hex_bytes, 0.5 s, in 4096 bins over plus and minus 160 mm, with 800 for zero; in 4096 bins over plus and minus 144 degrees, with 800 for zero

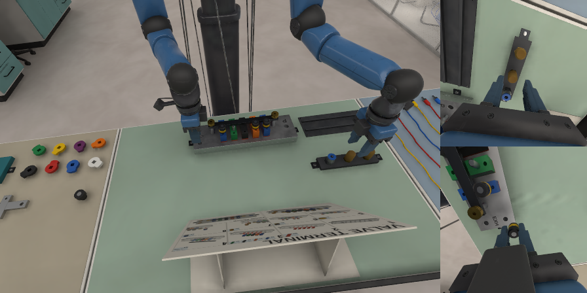R -120 558 463, -1 100 -1, 7 0 -100, 23. L 379 571 403, 0 100 0, 21 0 -98, 42. Base. Camera 659, -6 80 60, 100 7 0

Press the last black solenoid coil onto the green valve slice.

D5C6456698037FE7E4DD18008008008008008008DA800800800
